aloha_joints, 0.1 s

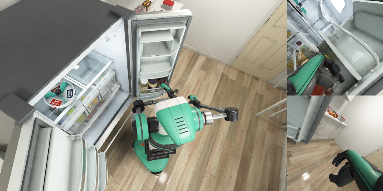R joints 38 99 -85 125 -8 -34 105, 350 -405 136, 18 -3 -98, 97 -17 18, 29, tips 15 25 124, 23 69 125, 7 69 126, -10 40 66, -22 39 60. L joints 56 -2 -81 98 -47 -111 159, 475 -101 460, 96 -29 6, -28 -95 -14, 0, tips 16 -39 122, 23 -52 123, 6 -45 122, -10 -42 56, -22 -42 51. Torso joints 398. Base. Camera -318 283 1615, 47 -11 -87, -16 -99 4
[0.983, -0.034, -1.420, 1.713, -0.824, -1.940, 2.769, 0.00, 0.016, -0.039, 0.122, 0.023, -0.052, 0.123, 0.006, -0.045, 0.122, -0.010, -0.042, 0.056, -0.022, -0.042, 0.051, 0.668, 1.729, -1.486, 2.186, -0.136, -0.590, 1.829, 0.31, 0.015, 0.025, 0.124, 0.023, 0.069, 0.125, 0.007, 0.069, 0.126, -0.010, 0.040, 0.066, -0.022, 0.039, 0.060, 0.398, 0.000, 0.000, 0.000]

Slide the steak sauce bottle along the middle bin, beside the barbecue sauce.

[0.998, -0.032, -1.471, 1.717, -0.895, -1.957, 2.772, 0.00, 0.018, -0.062, 0.112, 0.021, -0.041, 0.119, 0.005, -0.038, 0.118, -0.010, -0.042, 0.056, -0.021, -0.041, 0.052, 0.668, 1.730, -1.488, 2.187, -0.139, -0.591, 1.831, 0.31, 0.015, 0.025, 0.124, 0.023, 0.069, 0.125, 0.007, 0.069, 0.126, -0.010, 0.040, 0.066, -0.022, 0.039, 0.060, 0.398, 0.000, 0.000, 0.000]
